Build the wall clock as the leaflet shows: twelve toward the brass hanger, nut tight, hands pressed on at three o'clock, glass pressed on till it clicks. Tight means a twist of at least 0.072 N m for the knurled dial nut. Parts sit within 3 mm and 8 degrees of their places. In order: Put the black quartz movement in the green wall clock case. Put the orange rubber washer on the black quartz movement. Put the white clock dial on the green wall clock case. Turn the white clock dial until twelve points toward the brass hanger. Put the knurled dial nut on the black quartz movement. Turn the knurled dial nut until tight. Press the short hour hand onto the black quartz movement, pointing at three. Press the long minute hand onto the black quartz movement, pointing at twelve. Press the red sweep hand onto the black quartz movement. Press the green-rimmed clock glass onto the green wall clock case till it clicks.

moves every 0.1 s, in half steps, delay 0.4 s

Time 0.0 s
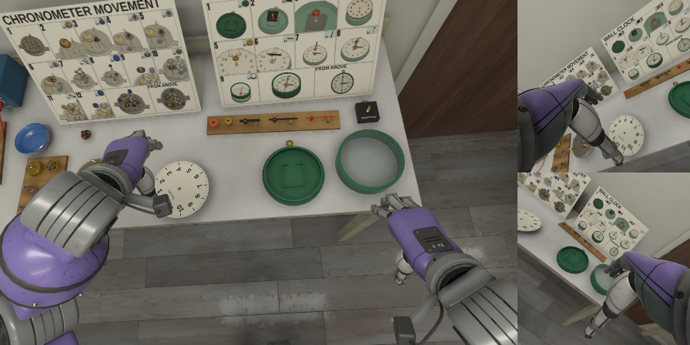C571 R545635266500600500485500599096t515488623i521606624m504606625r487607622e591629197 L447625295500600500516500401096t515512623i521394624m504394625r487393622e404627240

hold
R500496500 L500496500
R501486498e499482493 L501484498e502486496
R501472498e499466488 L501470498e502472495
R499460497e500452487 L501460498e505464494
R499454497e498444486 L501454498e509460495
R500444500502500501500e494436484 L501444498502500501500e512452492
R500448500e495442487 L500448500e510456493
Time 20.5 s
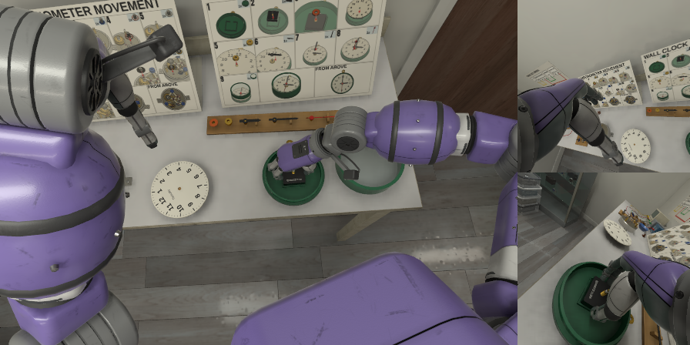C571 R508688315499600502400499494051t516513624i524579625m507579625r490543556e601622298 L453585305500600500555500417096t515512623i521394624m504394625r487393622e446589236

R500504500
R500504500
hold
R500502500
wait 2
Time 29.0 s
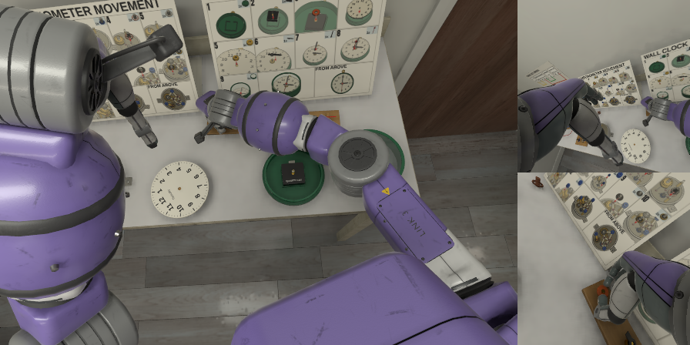C571 R456691355500600500442500581009t517529607i518562608m506543573r490540565e533626297 L453585305500600500555500417096t515512623i521394624m504394625r487393622e446589236

R500440500
R500456500m500500497r500501497
R500486500
Rm500500497r500501498
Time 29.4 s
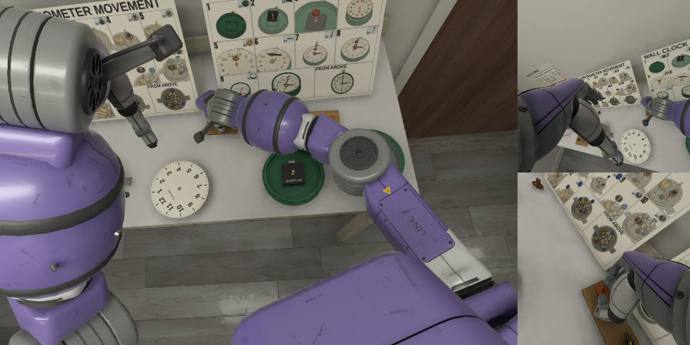C571 R456689355500600500442500581008t517530607i518563608m506544569r490540561e534625298 L452585305500600500555500417096t515512623i521394624m504394625r487393622e446589236

hold
R499494497m500501498r500501498
R499460482
R502430466500502500500e531448514
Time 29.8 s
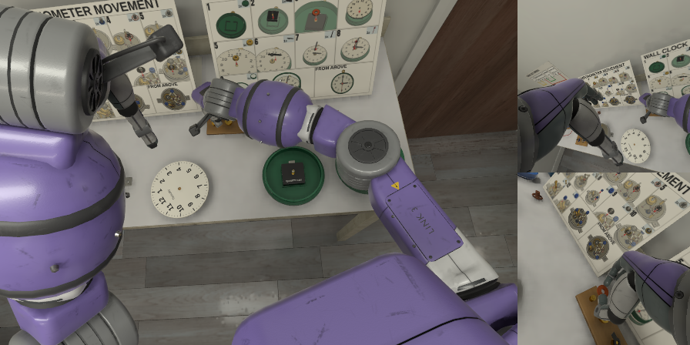C571 R456681355500600500442500581008t517530607i518562608m506544566r490541558e535621299 L453585305500600500555500417096t515512623i521394624m504394625r487393622e446589236

R509436442
R518468427
R545490430
R574496444
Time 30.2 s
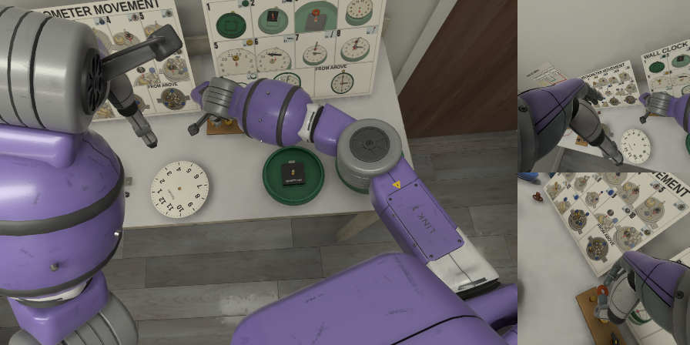C571 R456678353500600500442500581009t517530607i518562608m506544564r490542556e537619300 L452585305500600500555500417096t515512623i521394624m504394625r487393622e446589236

R592500452
R596500454e601488509
R596502454498502499500e596486502
R595504455
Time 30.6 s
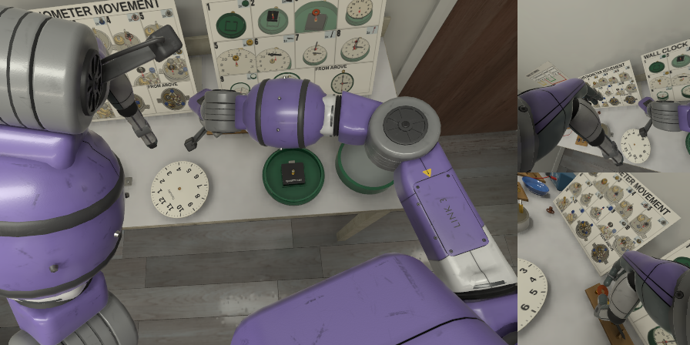C571 R460668340500600501443500582009t517530607i518562608m506545564r490542556e548611304 L452585305500600500555500417096t515512623i521394624m504394625r487393622e446589236

R595508455
R592514456
R588530461
R577548465e570520481
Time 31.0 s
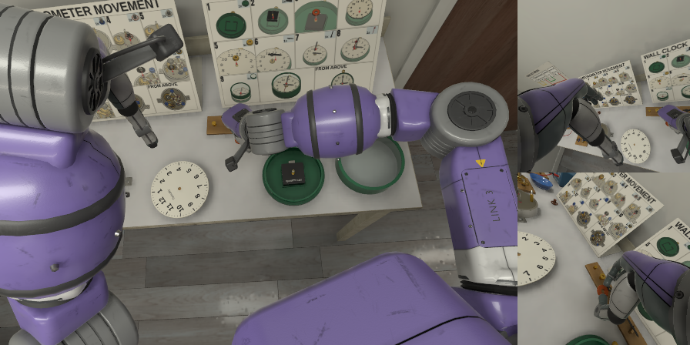C571 R480668330499600501443499582009t517530607i518562608m506545564r490542556e570608306 L453585305500600500555500417096t515512623i521394624m504394625r487393622e446589236

R561558473e551520484
R539552482
R520534489
hold
